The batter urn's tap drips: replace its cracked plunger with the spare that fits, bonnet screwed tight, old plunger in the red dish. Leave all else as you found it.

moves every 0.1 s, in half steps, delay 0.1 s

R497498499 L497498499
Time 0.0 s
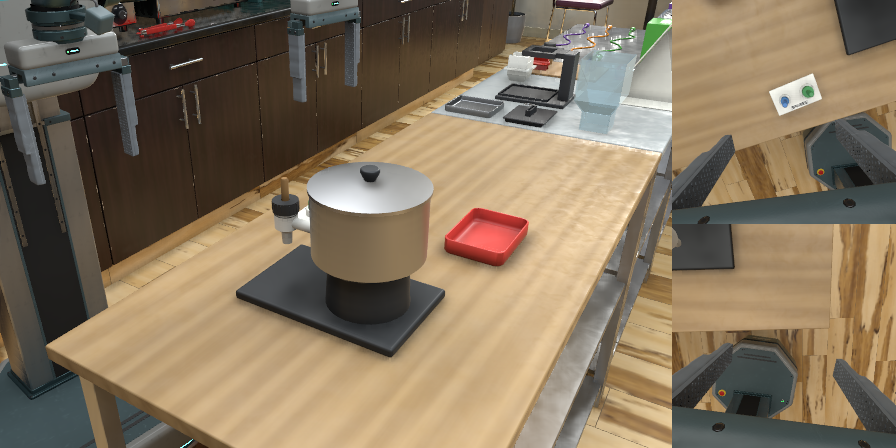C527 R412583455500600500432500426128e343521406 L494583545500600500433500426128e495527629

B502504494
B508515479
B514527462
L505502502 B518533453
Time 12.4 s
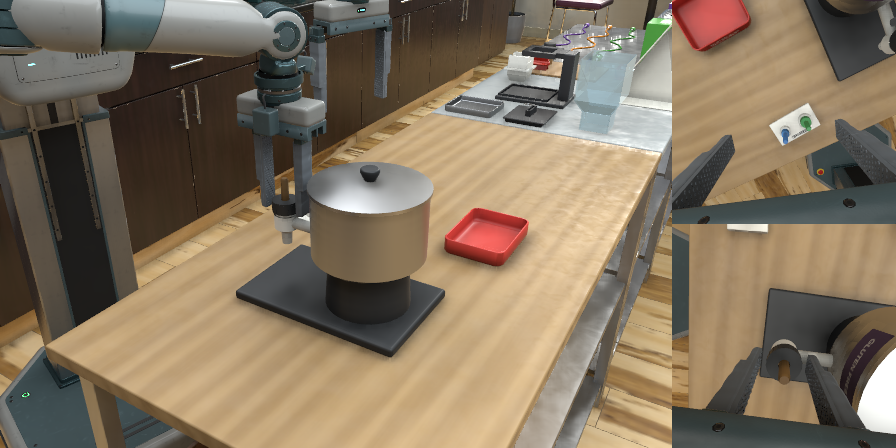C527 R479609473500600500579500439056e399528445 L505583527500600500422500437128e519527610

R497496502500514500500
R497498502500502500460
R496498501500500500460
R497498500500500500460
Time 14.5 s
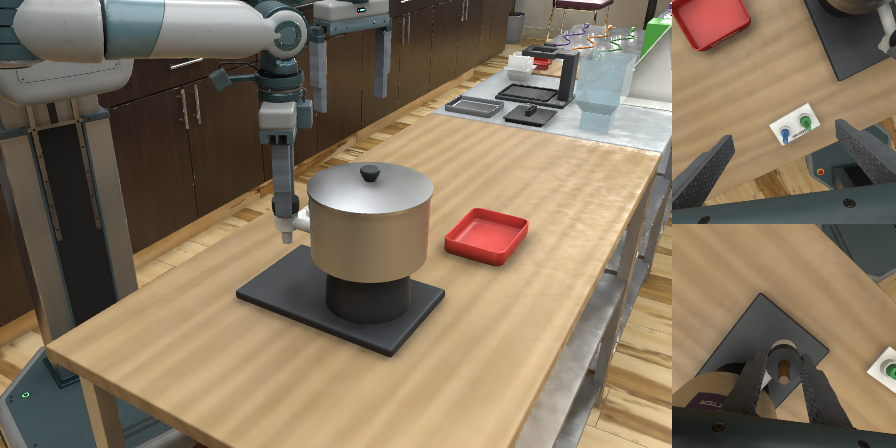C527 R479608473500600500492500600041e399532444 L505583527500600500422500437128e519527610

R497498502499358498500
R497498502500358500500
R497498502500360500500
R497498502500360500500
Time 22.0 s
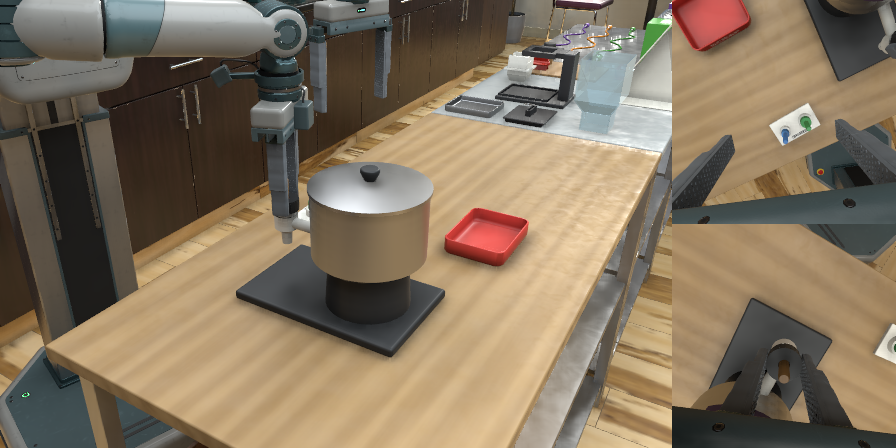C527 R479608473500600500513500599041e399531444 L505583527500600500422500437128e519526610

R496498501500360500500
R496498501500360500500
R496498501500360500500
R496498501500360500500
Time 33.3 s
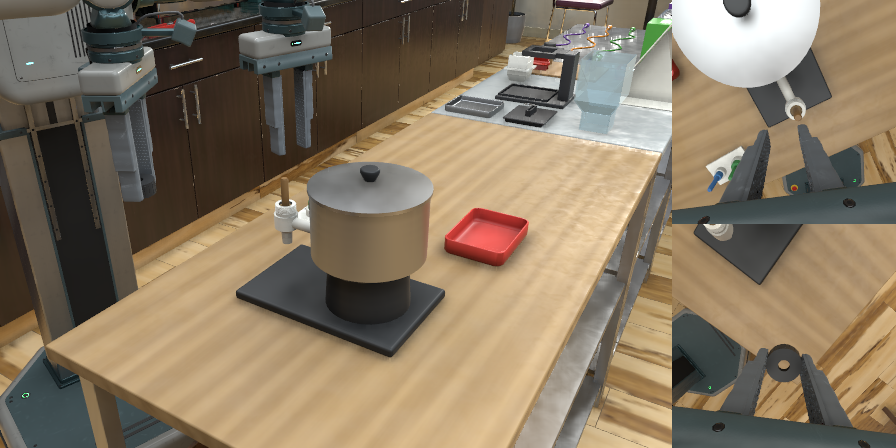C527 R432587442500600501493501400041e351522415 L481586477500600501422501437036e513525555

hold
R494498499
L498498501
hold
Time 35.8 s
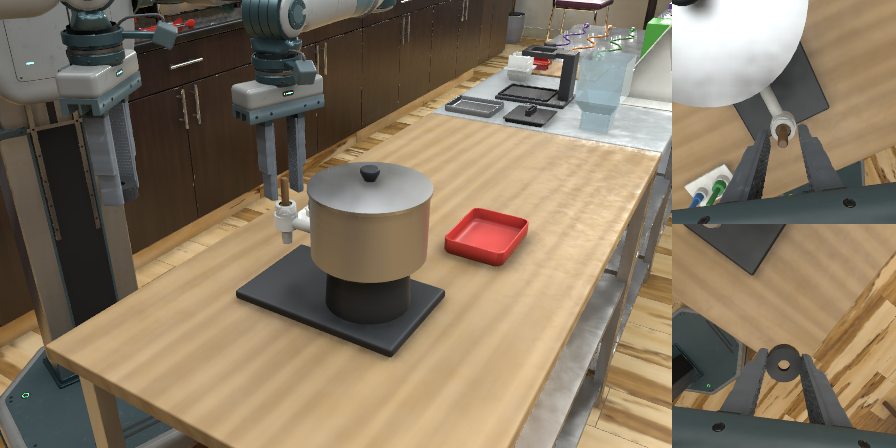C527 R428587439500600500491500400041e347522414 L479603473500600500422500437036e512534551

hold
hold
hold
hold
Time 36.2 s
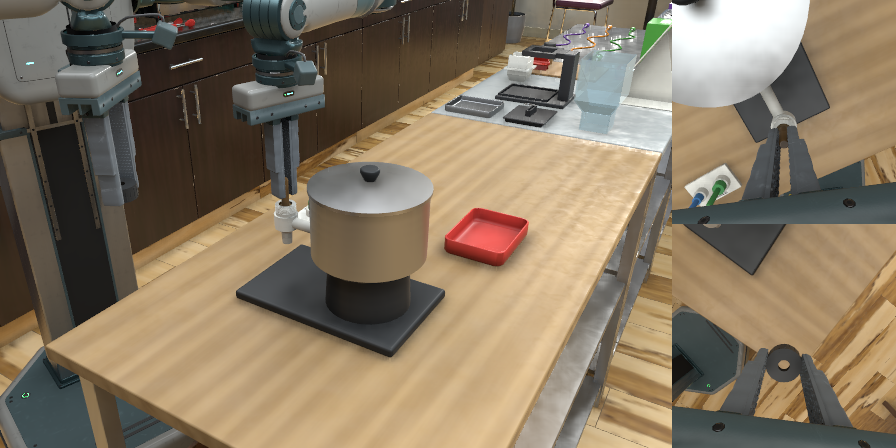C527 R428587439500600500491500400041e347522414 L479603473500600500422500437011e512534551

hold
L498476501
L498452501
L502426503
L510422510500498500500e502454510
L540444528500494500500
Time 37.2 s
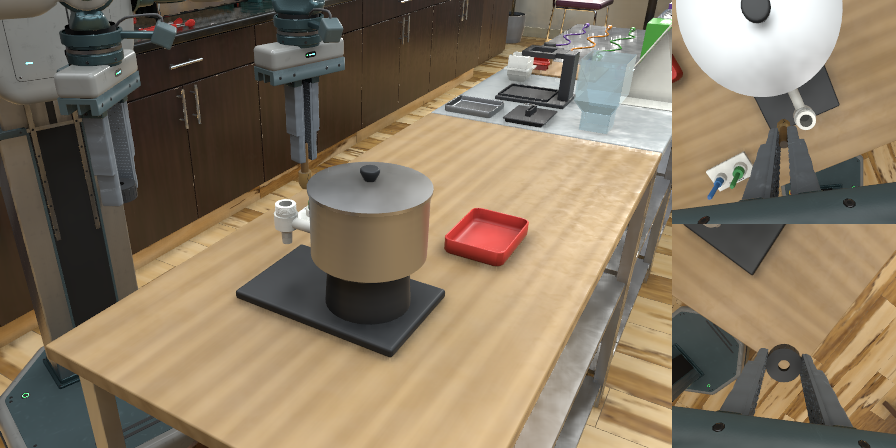C527 R428587439500600500491500400041e347522414 L489591480500600500426500433011e515527560

L611540564500484500500
L612538558500484497500
L614538554500482497500
L617538547500484497500e507516549
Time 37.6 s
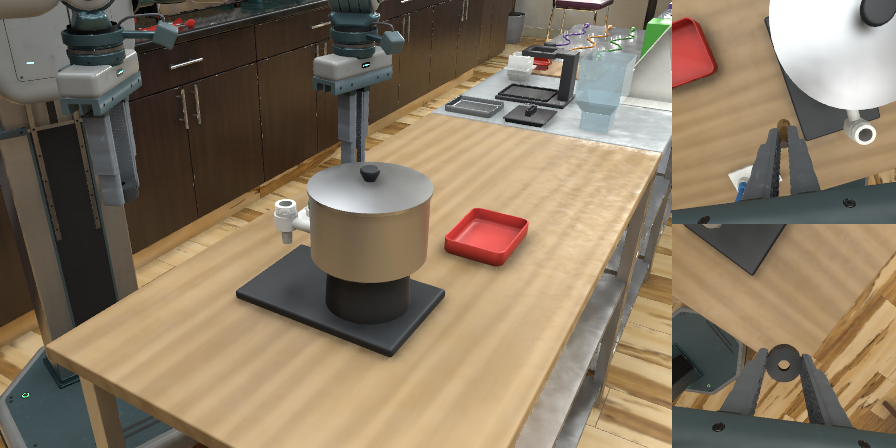C527 R429587440500600500491500400041e347522414 L508598491499600500432500426011e519532575

L619540544500484500500e505514538
L621540537500484500500
L623540533499484498500
L623538526500484497500
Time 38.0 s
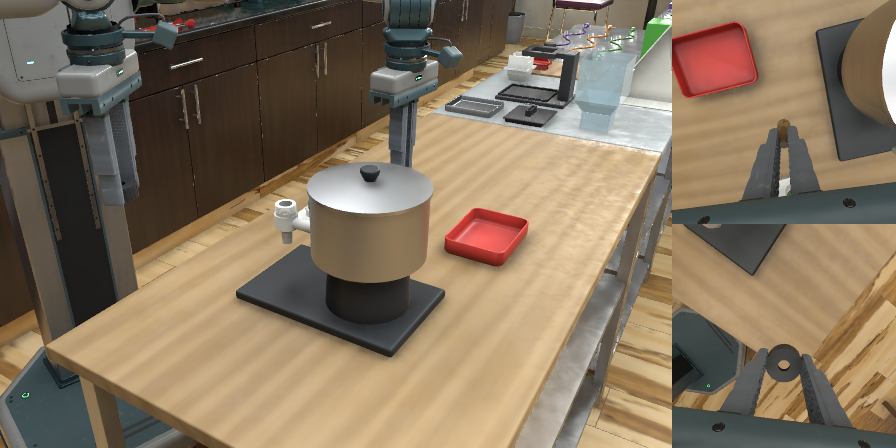C527 R429587440500600500491500400041e347522414 L528605499499600500440500420011e520534583

L623536521500484497500
L618534517500484497500
L608532514499486496500
L586526511499488496500
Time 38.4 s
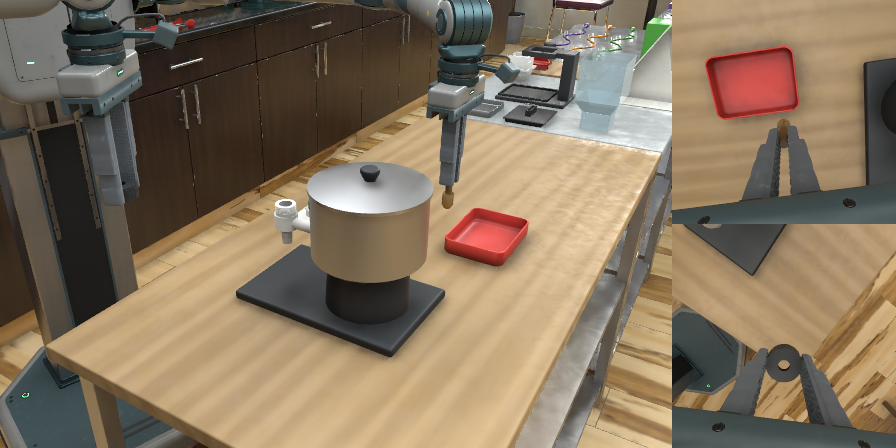C527 R429587440500600500491500400041e347522414 L550612503499600501448500415011e520538582

L562518508
L536506502
L516500501499498498500
hold
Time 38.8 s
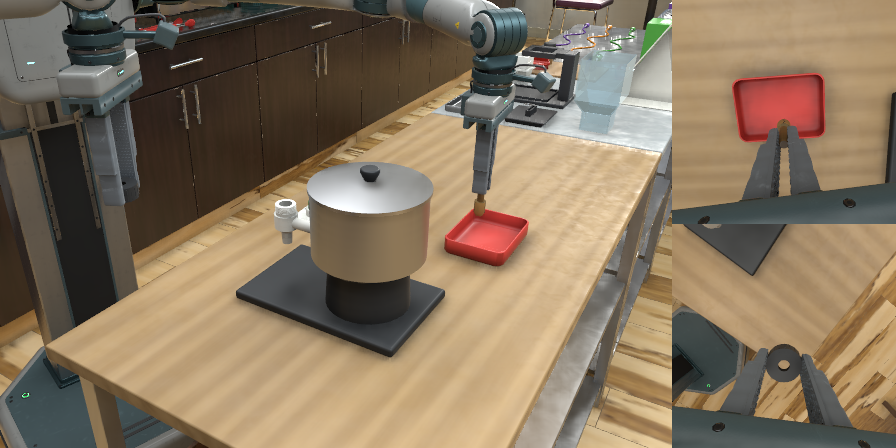C527 R429587440500600500491500400041e347522414 L562616505500600500452500412011e519540578

hold
hold
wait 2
L494496499
L493496497
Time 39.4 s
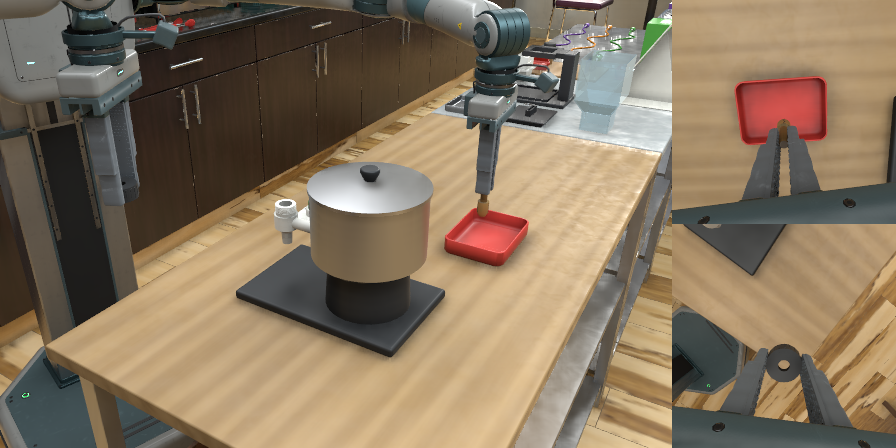C527 R429587440500600500491500400041e347522414 L563616505500600500453500412011e519540578

hold
hold
hold
L500518500
L504538499
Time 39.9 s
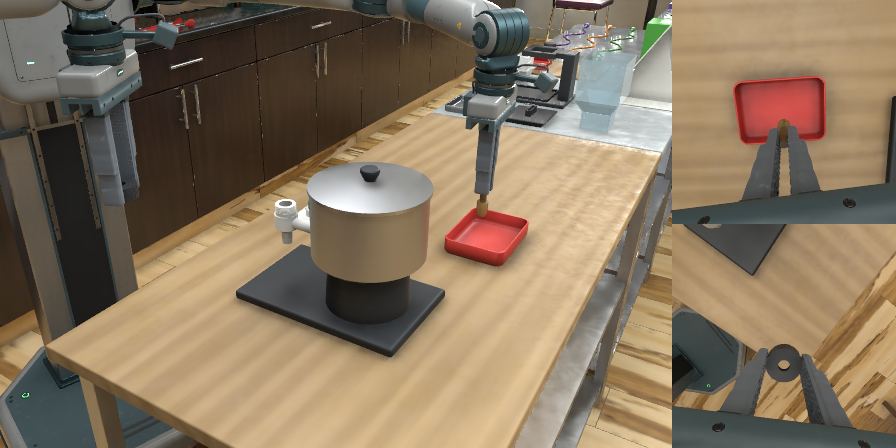C527 R429587440500600500491500400041e347522414 L563616504500600500453500412011e519540578

L504556499
L502558499
L500548500
L497534502
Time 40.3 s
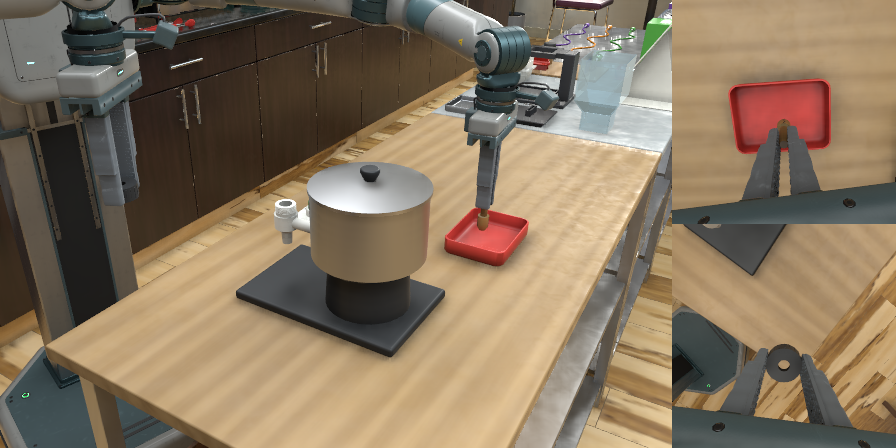C527 R429587440500600500491500400041e347522414 L564624504500600500453500412011e518544576

L497518502
L496506501
hold
hold
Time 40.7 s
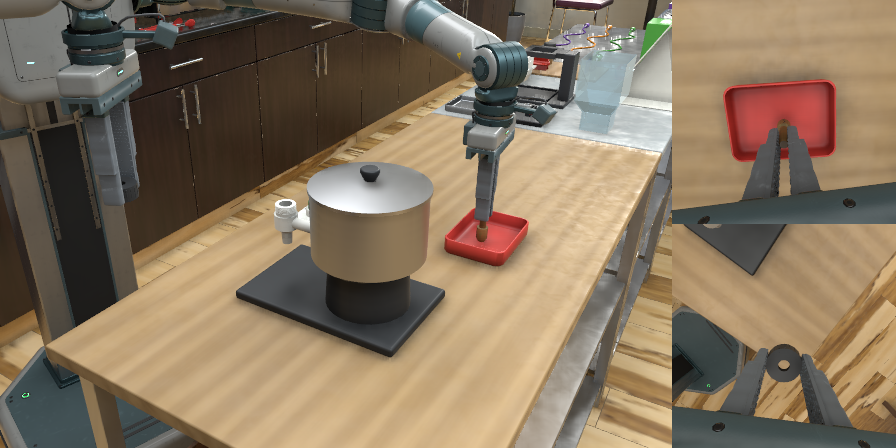C527 R428587440500600500491500400041e347522414 L564629504500600500453500412011e518546575

L497500500500500500526
hold
hold
hold
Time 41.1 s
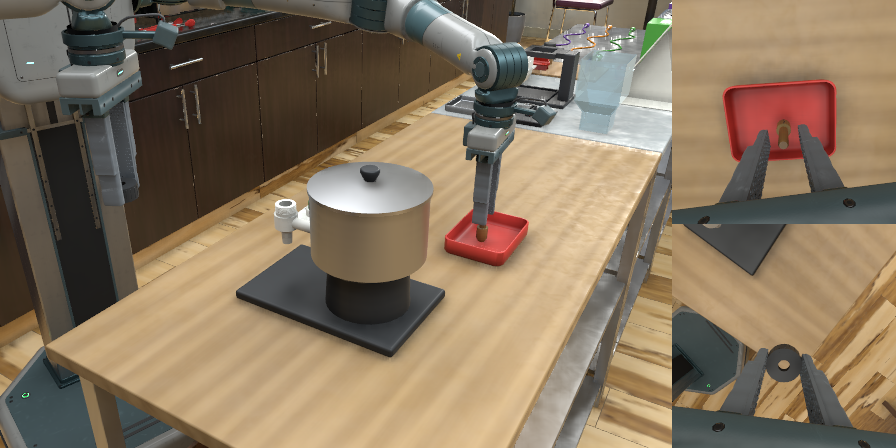C527 R429587440500600500491500400041e347522414 L564629504500600500453500412037e518547575

L497492502
L497474502
L497454502
L492432503
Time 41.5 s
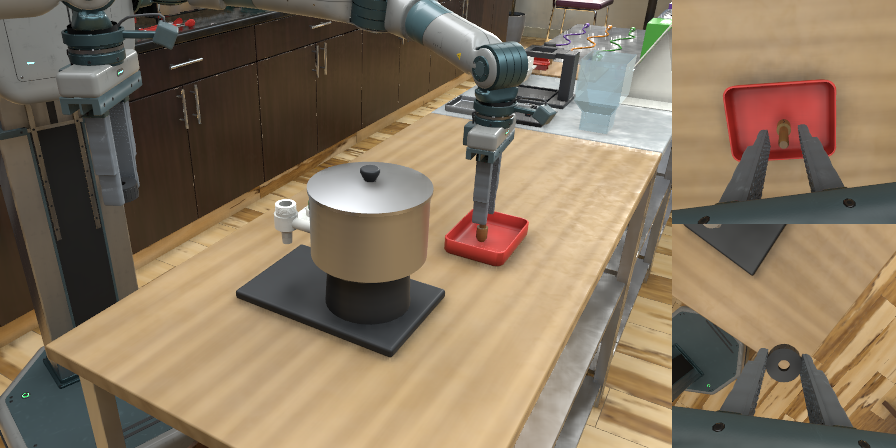C527 R429587440500600500491500400041e347522414 L564628504500600500453500412037e518546575

L484422509
L456432524
L426452540
L403474556e507482590
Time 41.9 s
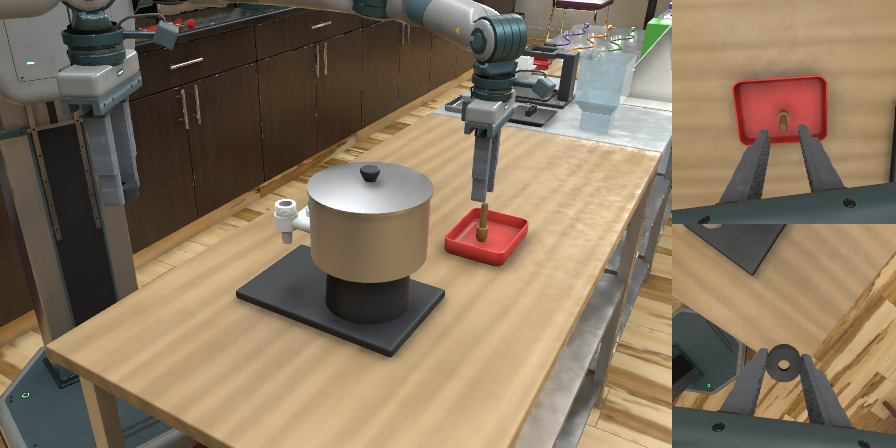C527 R429587440500600500491500400041e347522414 L562617505500600500453500412037e519541580

L393486563
L387494565
L384496565
R497500500 L384496565
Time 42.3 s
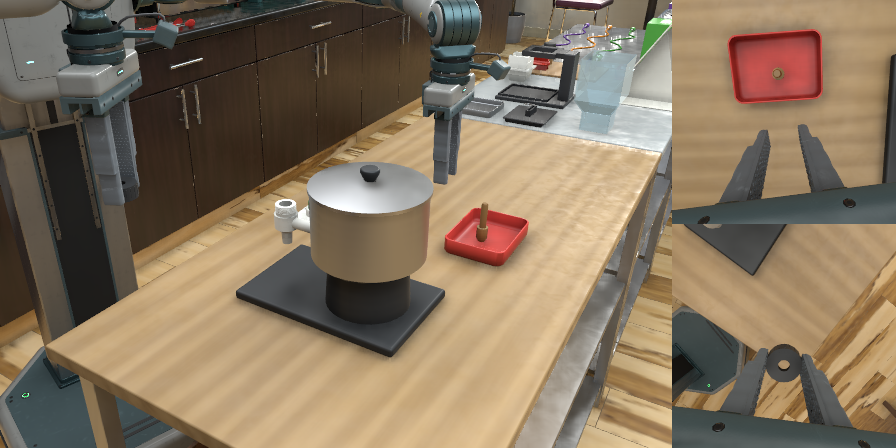C527 R429587440500600500491500400041e347522414 L545614515501600500453500412037e520538597

L384494565
L384494565
L384496565
L385496566
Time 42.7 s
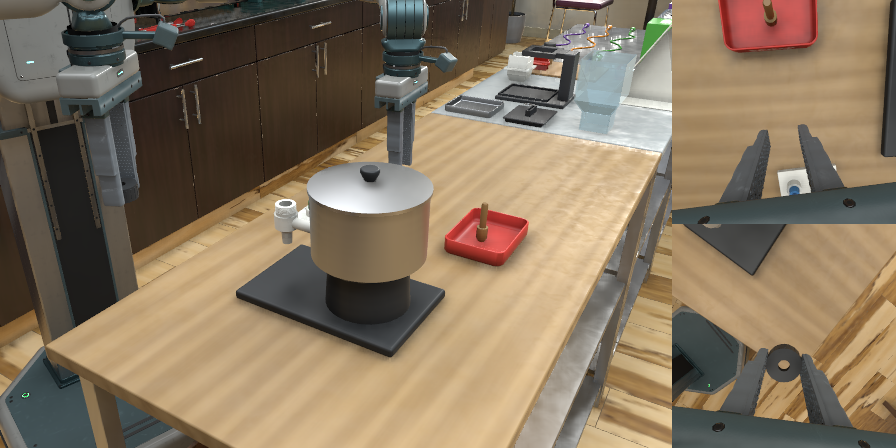C527 R429587440500600500491500400041e347522414 L526613525501600500453500412037e519538610

L387496565e490494551
L392496562
L400496556
L419498545
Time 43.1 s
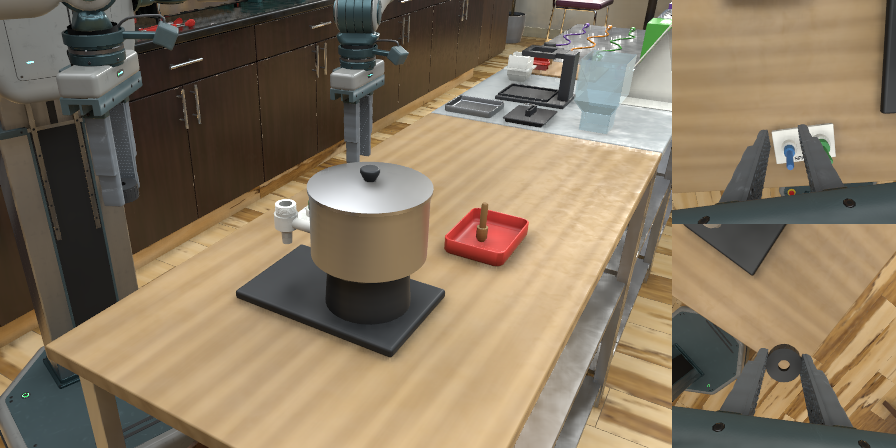C527 R429587440500600500491500400041e347522414 L507612536501600499453500412037e517537620

L440498533
L464498518
hold
hold
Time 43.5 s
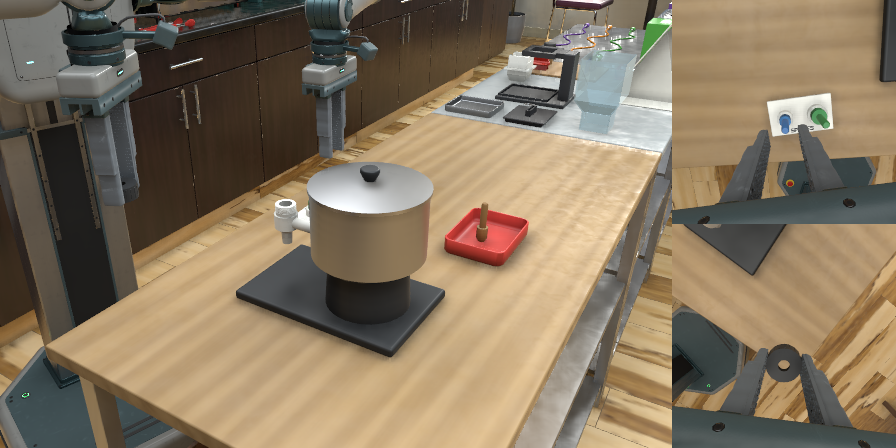C527 R429587440500600500491500400041e347522414 L496612542501600500453500412037e515537624

hold
hold
L496514501
L497530500
L497544500
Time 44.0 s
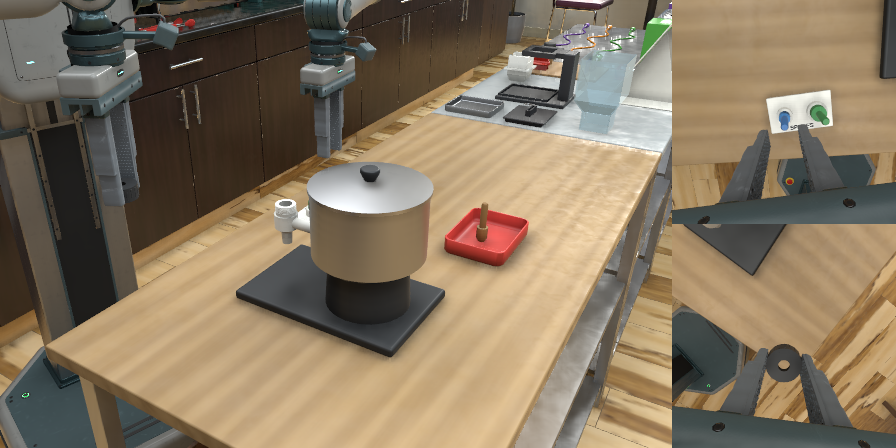C527 R429587440500600500491500400041e347522414 L495613542500600500453500412037e515538625

L497546500
L497546500
L497542500
L497538500
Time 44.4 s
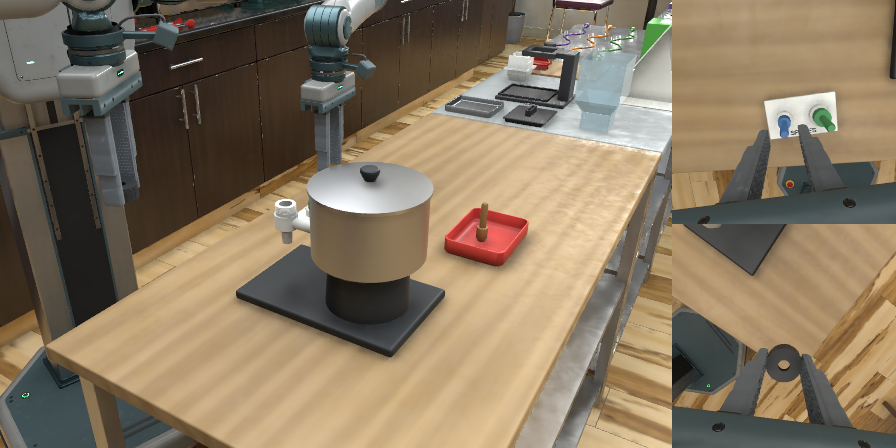C527 R429587440500600500491500400041e347522414 L495621542500600500453500412037e515540624

L496532501
L496520501
L498508501
hold
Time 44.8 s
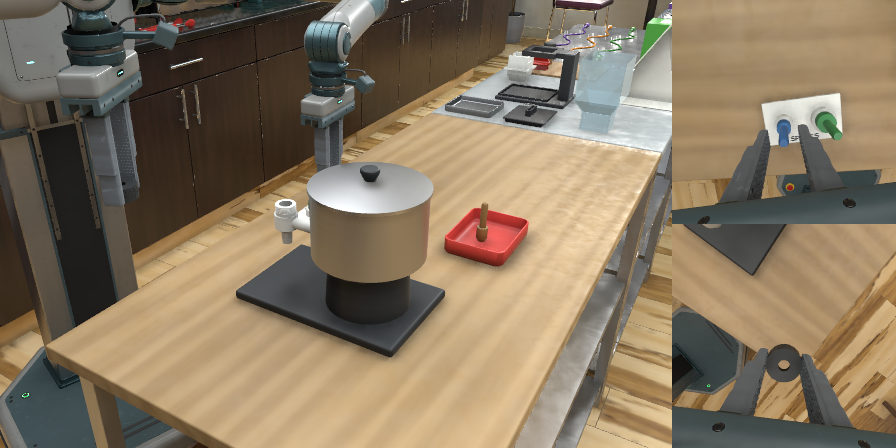C527 R429587440500600500491500400041e347522414 L495627542500600500453500412037e516543623

L498498501500500500464
hold
hold
hold
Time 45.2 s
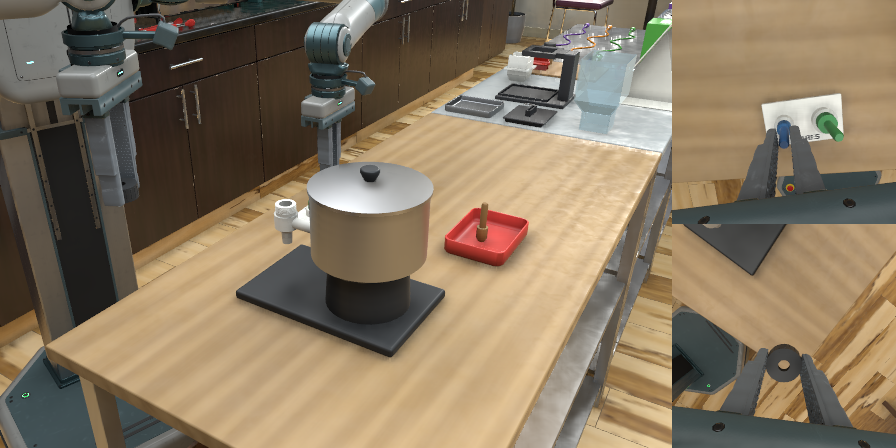C527 R429587440500600500491500400041e347522414 L495627542500600500453500412011e516543623

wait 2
L497474500
L498450497
L498422484e506470488
L497410468e511466463
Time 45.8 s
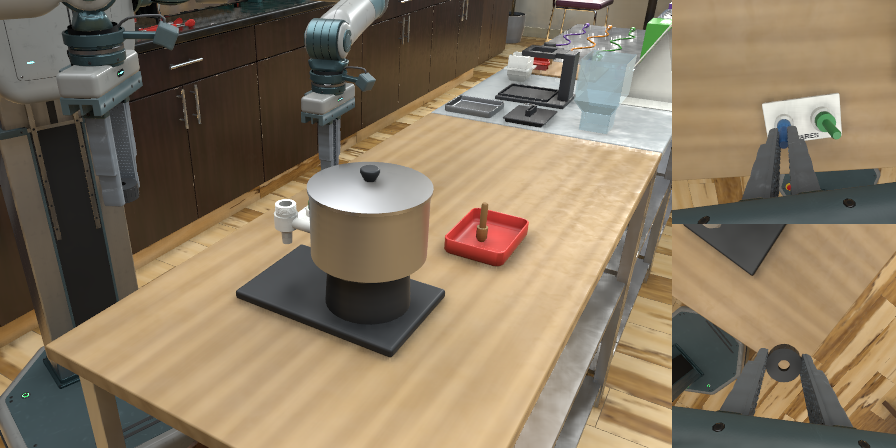C527 R429587440500600500491500400041e347522414 L495624542500600500453500412011e515542623

L498408438
L498414411
L497420392
L494424384
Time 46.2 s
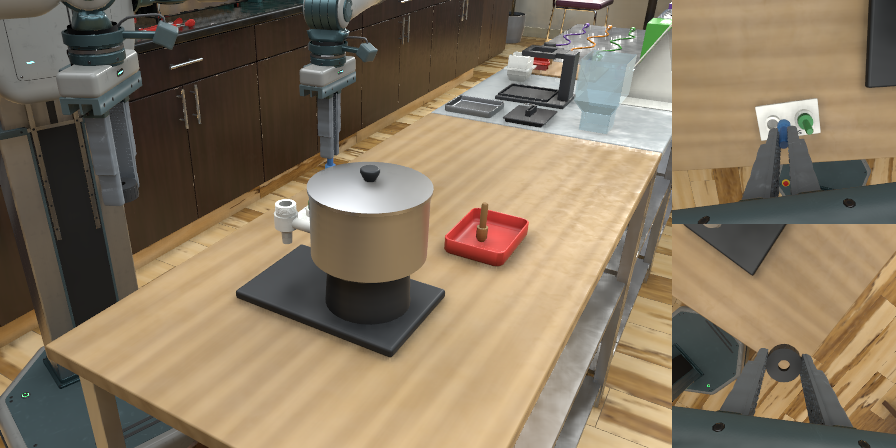C527 R428587440500600500491500400041e347522414 L495609533500600500453500412011e518536615

L486428380
L478436378
L470444377e496472366
L462454377e489474366
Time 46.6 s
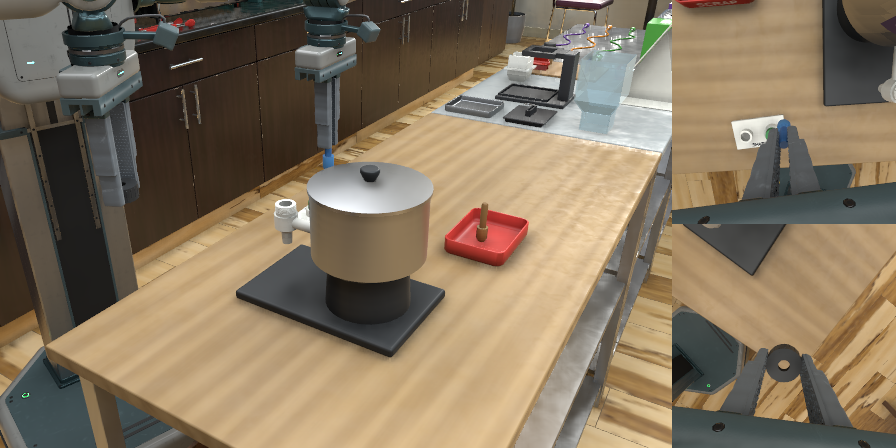C527 R429587440500600500491500400041e347522414 L494597513500600501453500412011e520532593

L454464376e480474365
L447472376
L443482381
L443488391
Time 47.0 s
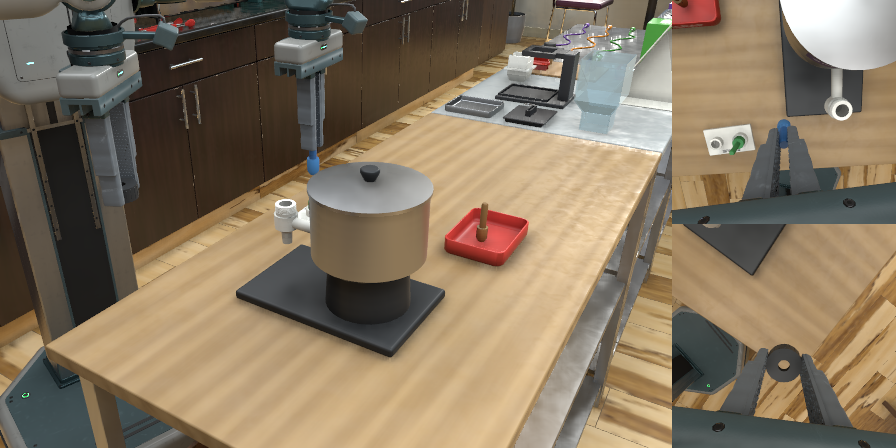C527 R429587440500600500491500400041e347522414 L488591492500600501453501412011e518528570

L452494414
L462496439
L477498467
L488498486
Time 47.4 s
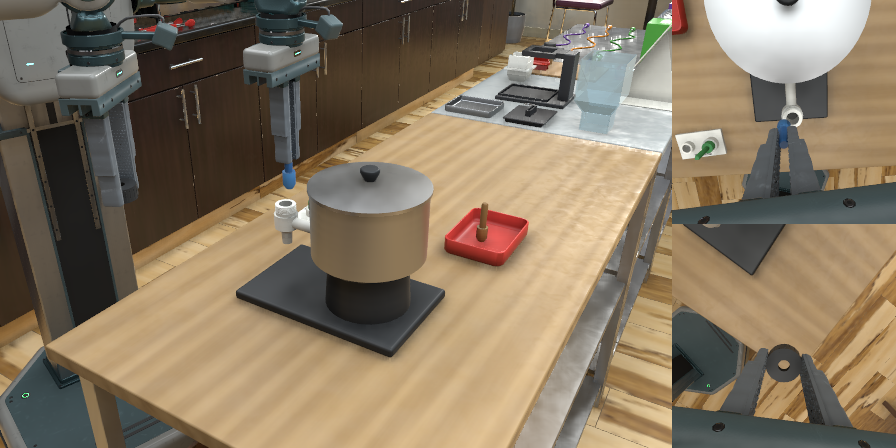C527 R428587439500600500491500400041e347522414 L480590475500600501453501412011e513527553

hold
hold
hold
hold
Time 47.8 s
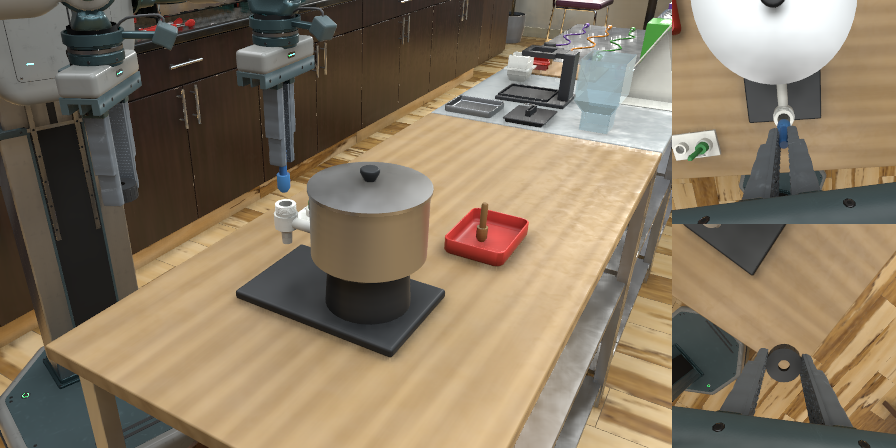C527 R428587439500600500491500400041e347522414 L478590473500600500453500412011e512527551

hold
L500498503
L500500503
hold
L500500503
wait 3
L498514501
L497530500
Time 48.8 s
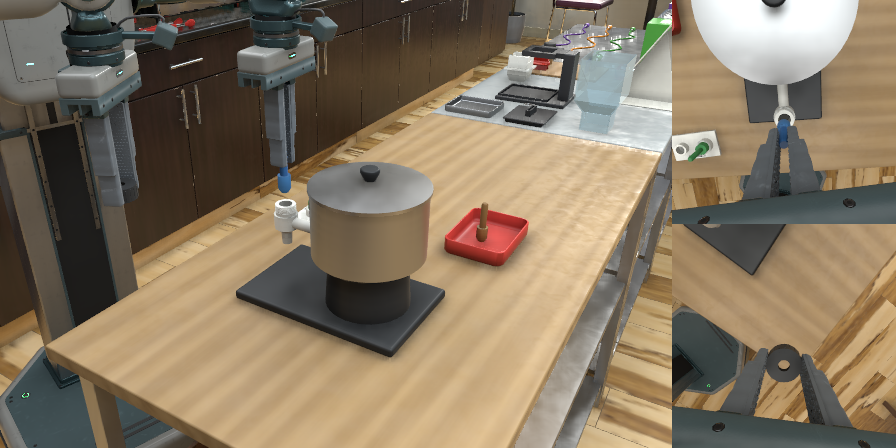C527 R428587439500600500491500400041e347522414 L479590474500600500453500412011e512527551

L498542501
L498540501
L498536501
L498534501
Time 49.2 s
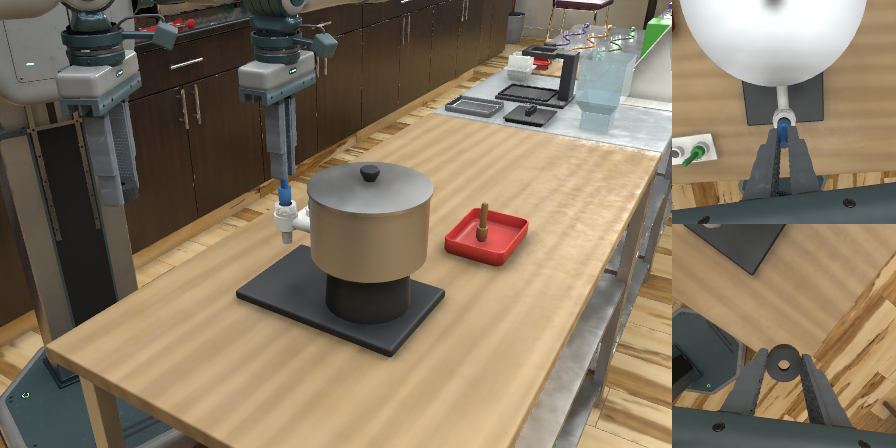C527 R428587439500600500491500400041e347522414 L479596473500600500453500412011e512530551

L498532501
L498530501
L498520501
hold
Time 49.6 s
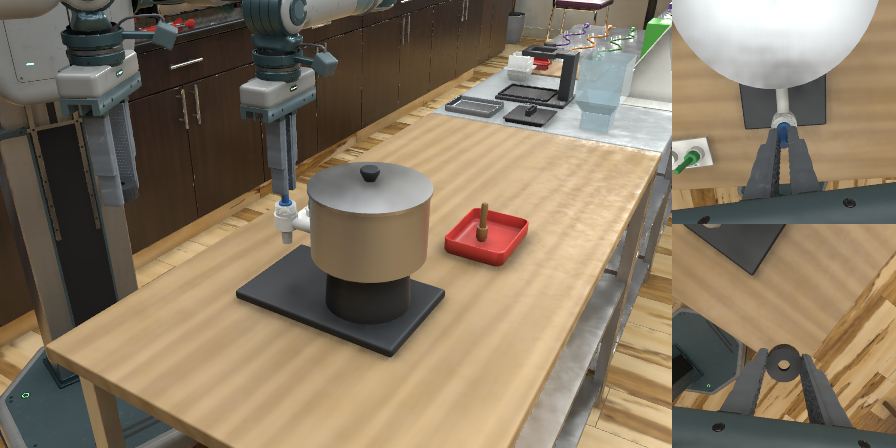C527 R428587439500600500491500400041e347522414 L479602473500600500453500412011e512534551

hold
L498502501499500498526
hold
hold
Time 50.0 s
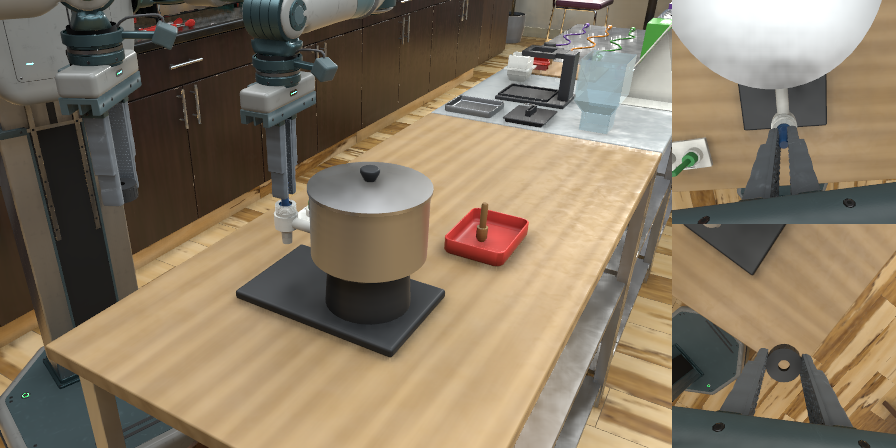C527 R428587440500600500491500400041e347522414 L479603473500600500453500412015e512534551

L498498501500500500500
L500492503
L500476503
R501498504 L500456503
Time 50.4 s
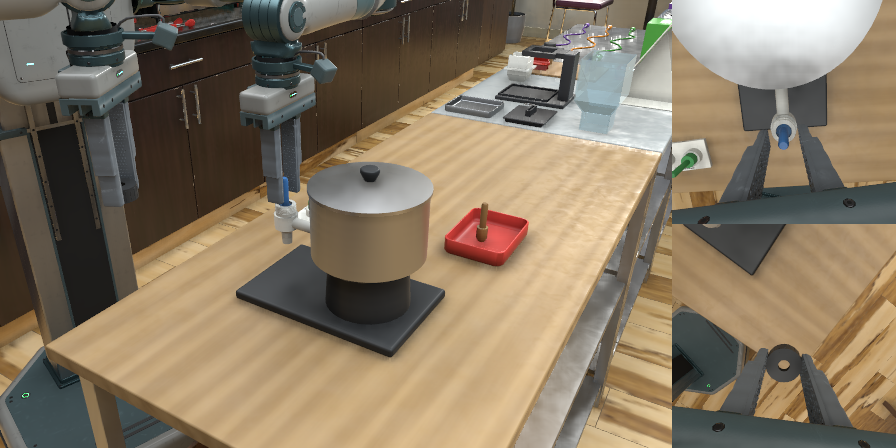C527 R428587439500600500491500400041e347522414 L479603473500600500453500412037e512535551

R518500515 L500434503
R537502528500498500500e546498514 L504422509e501456502
R563504544500496500500e575498523 L526420526e508454526
R584506556500494500500e593502532 L548428547
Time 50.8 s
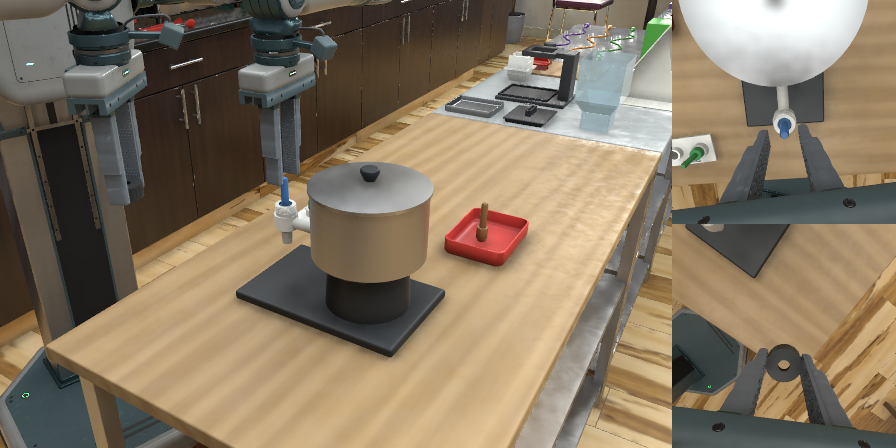C527 R431588441500600500491500400041e350522415 L479594474500600500453500412037e512530552

R598506566499492498500e608506542 L569448566
R604506571499492498500e611504549 L581466580
R604506571499492498500 L589480584
R604508571500492497500 L590486586
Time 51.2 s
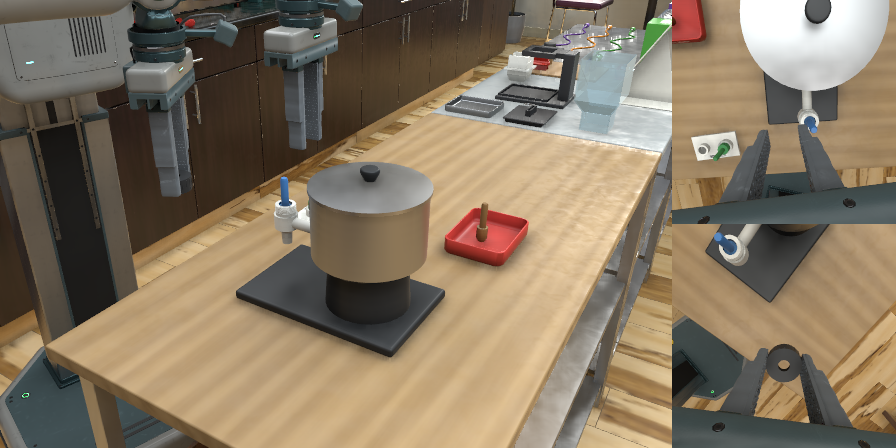C527 R446589451499600500495500400041e367522421 L489584483500600500453500412037e516524564

R603508569500492497500 L590490586
R602508568500492497500 L587494585502500499540
R594506564499494498500 L587498585502500499540
R585506558499494498500 L587498585502500499540
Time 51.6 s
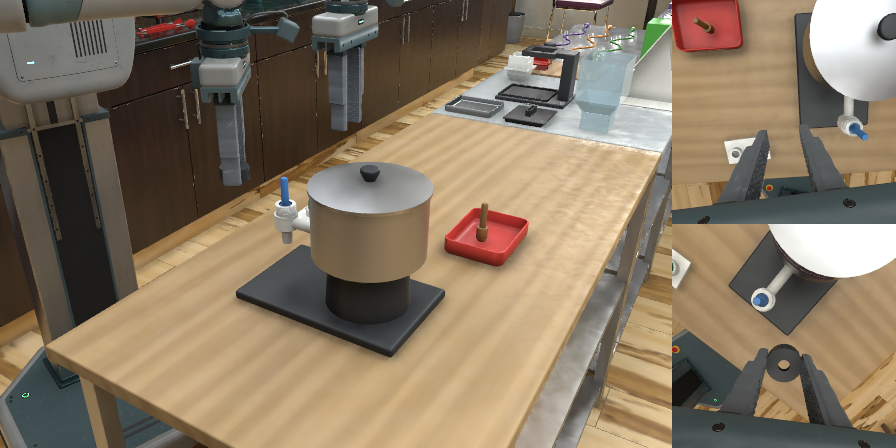C527 R464591463499600500500500400041e385523433 L505583498500600500453500412054e519525581

R567504546499494498500 L584498581500500500540e503504584
R549504534 L575496575500500500534
R525500519 L558496557
L542496542
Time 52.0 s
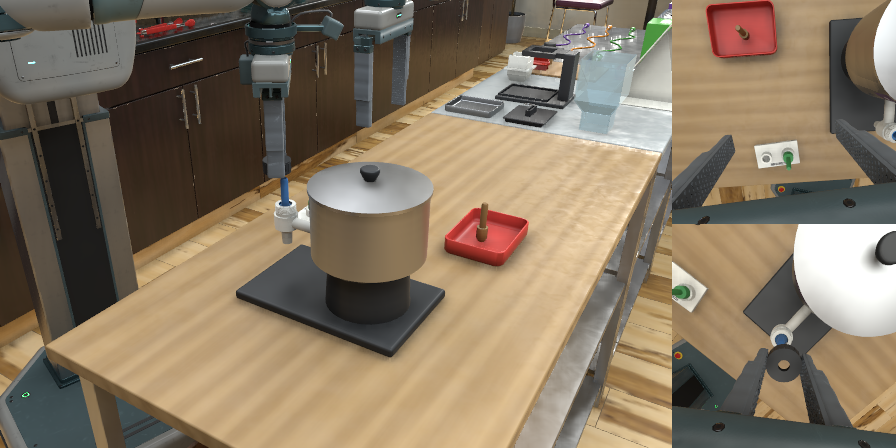C527 R478592472499600500504500400041e397524443 L520583512499600499453499412128e520526596

R500498503 L523496523
hold
hold
hold
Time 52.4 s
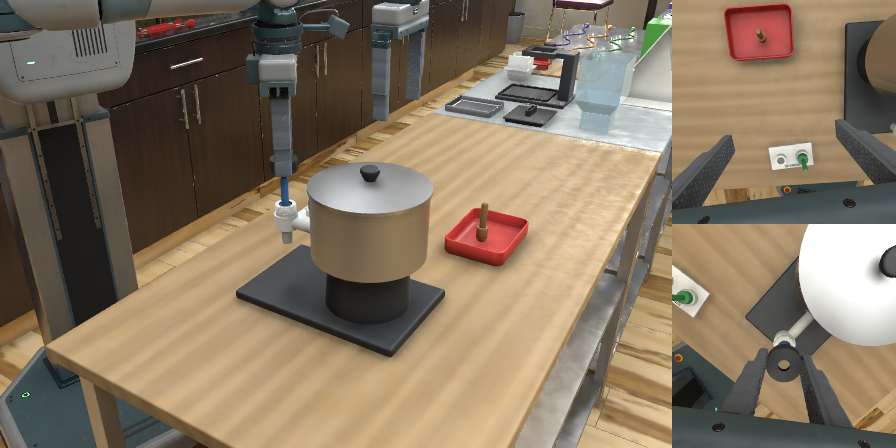C527 R479592473500600500504500400041e398524445 L525583517500600500453499412128e520527602

hold
hold
L496498501
hold
R496496498
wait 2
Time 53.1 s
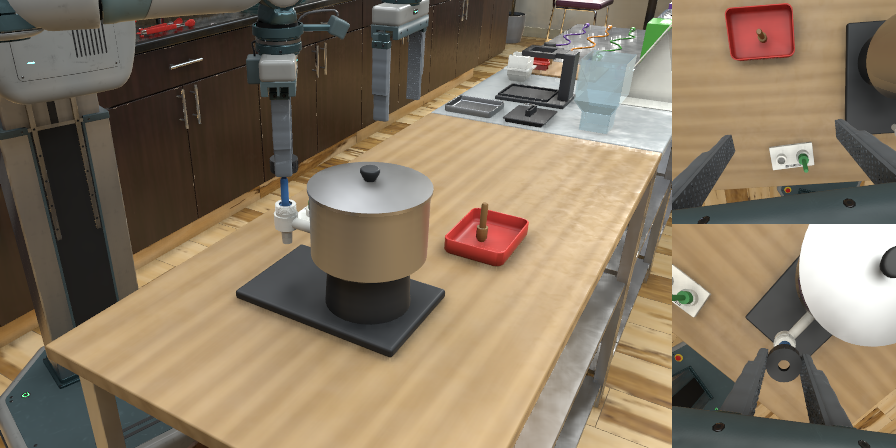C527 R479592473500600500504500400041e398524445 L525583518500600500453500412128e520527602

R496498501
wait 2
R496512501
R496526501
R496536501
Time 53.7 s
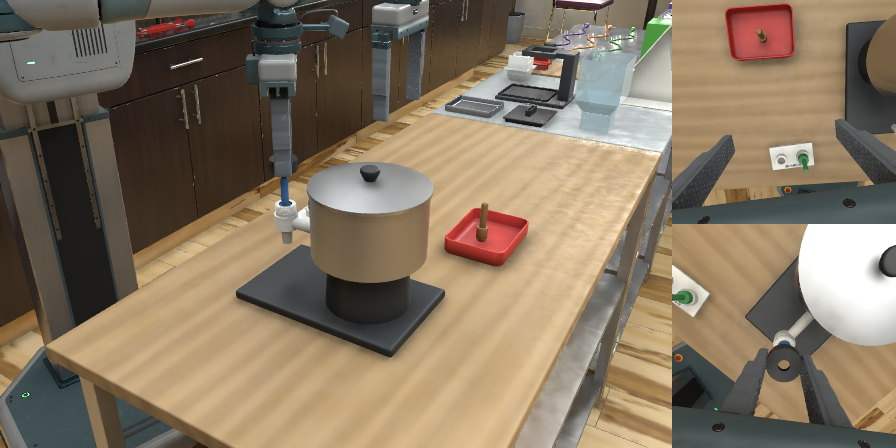C527 R479592473500600500504500400041e398525444 L525583518500600500453500412128e520527602

R497538500
R497536500
R496536501
R496534501
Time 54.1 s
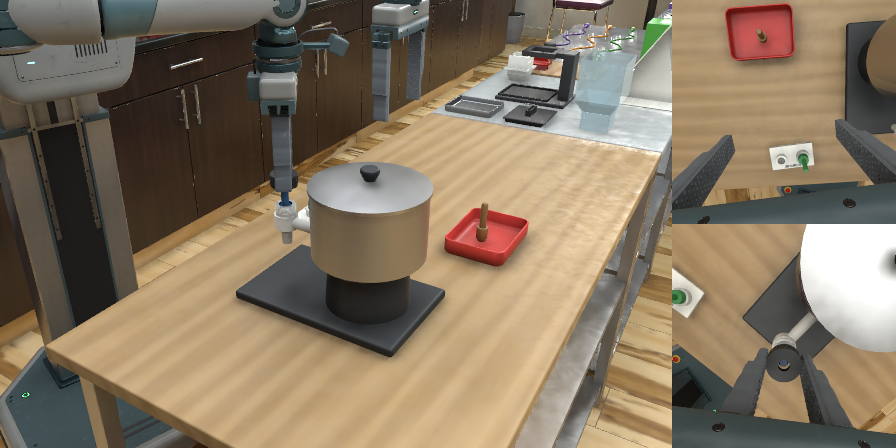C527 R479599473500600500504500400041e398528444 L525583518500600500453500412128e520527602

R496536501
R497534500
R497530500
R498518501
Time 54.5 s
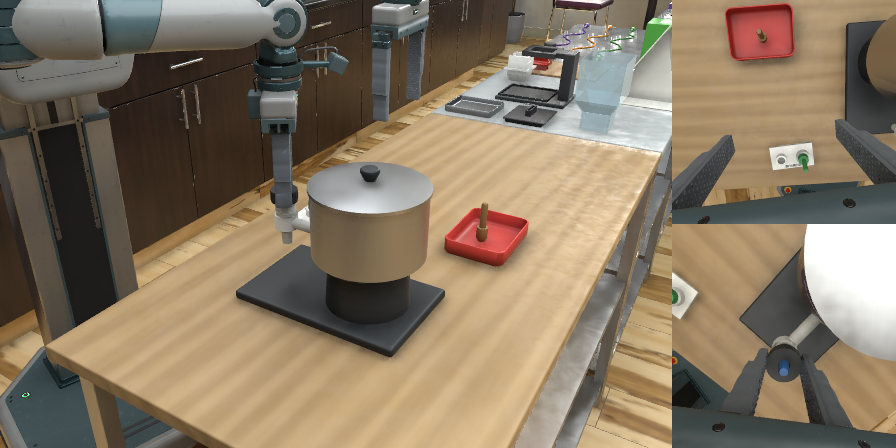C527 R479605473500600500504500400041e398532444 L525583518500600500453500412128e520527602

hold
R496502501
hold
hold
R496502501500534500500
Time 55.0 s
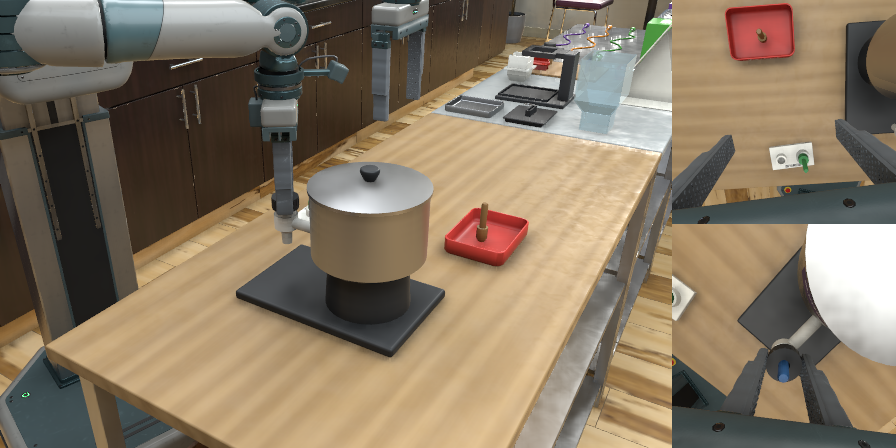C527 R479608473500600500504500400041e399534444 L525583518500600500453500412128e520527602

R496502501500570500500
R496502501500606500500
R496502501500626500500
R496502501500636500500
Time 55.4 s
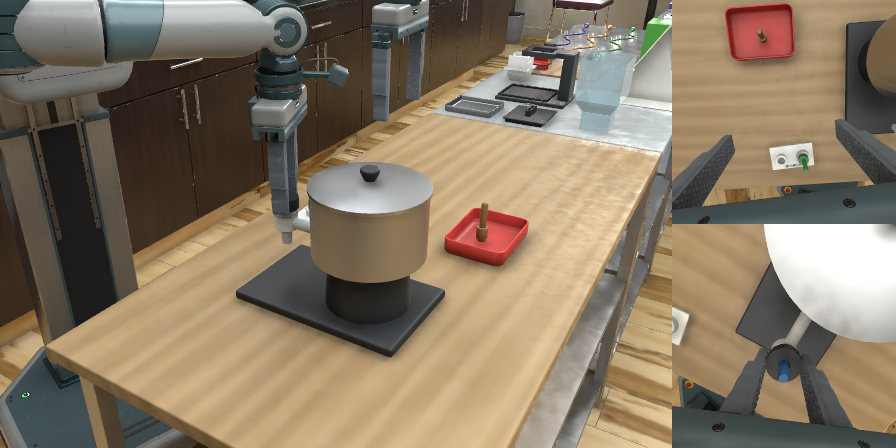C527 R479608473500600500472500404041e399533444 L525583518500600500453500412128e520527602

R496502501500640500500
R496502501500642500500
R496502501500642500500
R496502501500642500500
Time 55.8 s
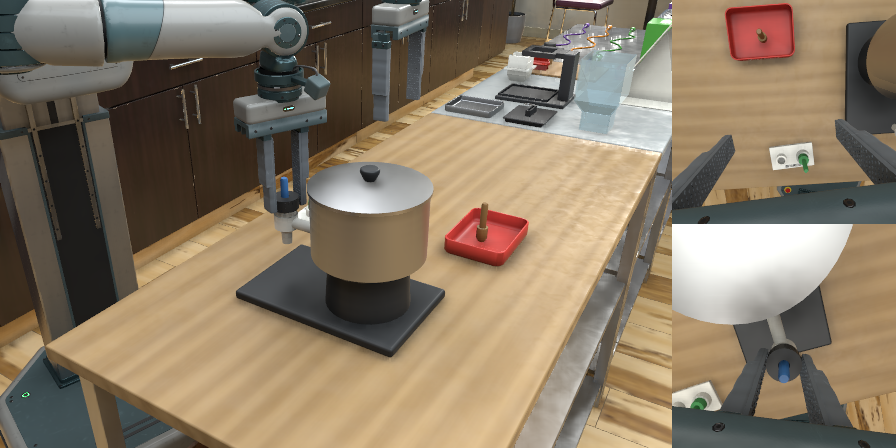C527 R479608473500600500411500454041e399533444 L525583518500600500453500412128e520527602

R496502501500642500500
R496502501500642500500
R496502501500642500500
R496502501500642500500e502496503
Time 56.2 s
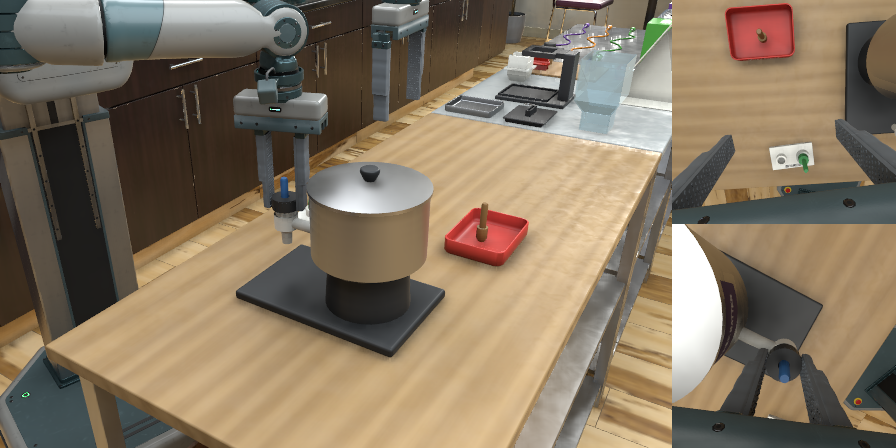C527 R479608473500600500406500534041e398533444 L525583518500600500453500412128e520527602

R496502501500642500500
R496502501500642500500
R496502501500642500500
R496502501500642500500
